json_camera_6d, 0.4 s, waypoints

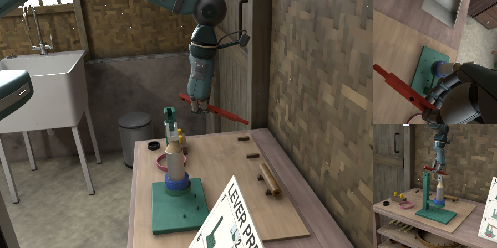R 46 -48 886, 11 50 86, -35 83 -44, 5, tips 15 35 124, 24 56 125, 6 55 125. Base. Camera 584, -7 -91 -42
{"arm": {"position": [0.046, -0.048, 0.886], "rotation": [0.931, 0.256, -0.262, -0.350, 0.829, -0.436], "gripper": 0.005, "thumb": [0.015, 0.035, 0.124], "index": [0.024, 0.056, 0.125], "middle": [0.006, 0.055, 0.125]}, "base": [0.000, 0.000, 0.000]}

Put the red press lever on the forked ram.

{"arm": {"position": [0.011, -0.058, 0.846], "rotation": [0.694, 0.499, -0.518, -0.701, 0.632, -0.330], "gripper": 0.000, "thumb": [0.016, 0.049, 0.120], "index": [0.023, 0.049, 0.123], "middle": [0.006, 0.048, 0.121]}, "base": [0.000, 0.000, 0.000]}
